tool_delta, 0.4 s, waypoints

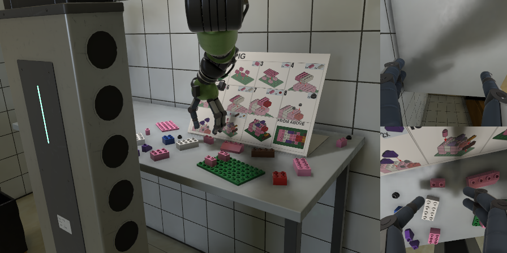R 33 336 1022, 1 100 -3, 72 -3 -70, 67, tips 0 -42 146, 12 41 147, -12 41 147. L -366 196 1485, 0 100 0, -62 0 -79, 126, tips 0 75 145, 12 -74 147, -12 -74 147. Base. Camera 1138, -2 31 95, 100 6 0

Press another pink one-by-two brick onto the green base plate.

R511489500501501512501t500500500i500501500m500500500 L500500500500500500500 B500500500
